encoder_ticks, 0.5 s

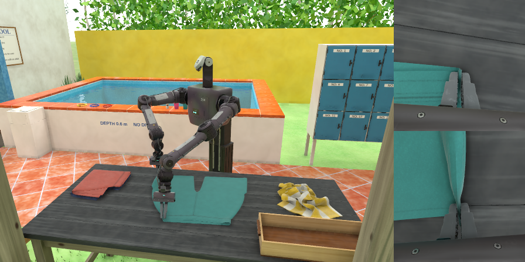R joints 89 22 -123 94 -56 -3 123, 444 -96 28, 0 1 -100, 62 -79 0, 4. L joints 74 11 -110 28 -51 -13 151, 713 267 21, 37 29 -88, 62 -79 0, 5. Torso joints 786. Base. Camera 1428 1181 898, -69 -64 -34, -68 73 -1
3059,2296,650,3115,1405,2010,3452,4,2885,2169,801,2370,1472,1895,3764,5,786,0,0,2048

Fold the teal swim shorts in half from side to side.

3141,2310,707,3220,1323,2045,3534,6,2923,2261,834,2547,1448,1787,3803,0,786,0,0,2048
